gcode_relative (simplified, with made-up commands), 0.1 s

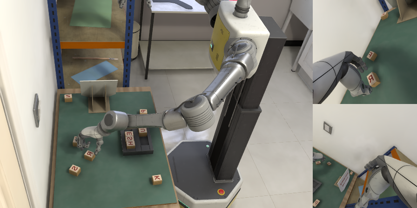R 537 3 567, 0 0 -100, 100 0 0, 104, tips 9 -10 133, 25 112 135, 7 113 135, -11 113 131. L 731 383 69, 9 18 -98, -88 48 1, 49, tips 13 -18 134, 26 -83 135, 7 -84 135, -11 -43 72. Base. Camera 665 1360 1223, -15 -73 -66, -99 11 10

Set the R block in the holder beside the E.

T2 G91 G1 X-0.1 Y-0.2 Z-3.3
